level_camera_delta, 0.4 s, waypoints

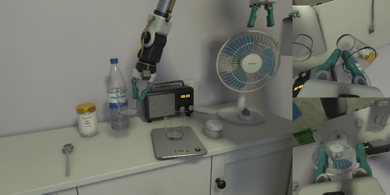R 411 -55 717, 0 100 0, -96 0 -28, 72. L -35 165 626, -31 95 7, -92 -31 23, 3. Camera 360, -1 26 96, 100 5 0

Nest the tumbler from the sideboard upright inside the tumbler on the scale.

R500500500500500500500 L623491519499500499497
